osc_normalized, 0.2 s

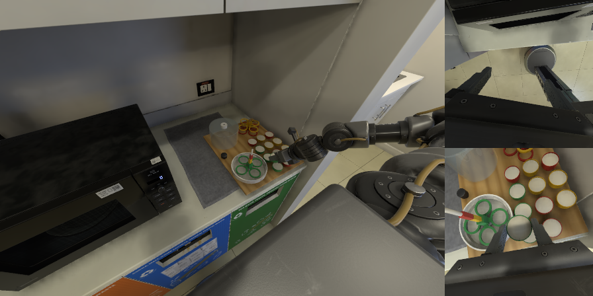R 401 -515 1022, 59 -6 -81, -10 -99 0, 51. L 350 330 1313, 0 0 -100, -34 -94 0, 110. Base. Head -32 46. Camera 118 -43 1583, 59 -37 -72, -53 -85 0

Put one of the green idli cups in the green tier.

[0.021, 0.161, -0.001, -0.005, 0.001, 0.218, 0.14, 0.000, 0.000, 0.000, 0.000, 0.000, 0.000, -1.00, 0.000, 0.000, 0.000, 0.000, 0.000]
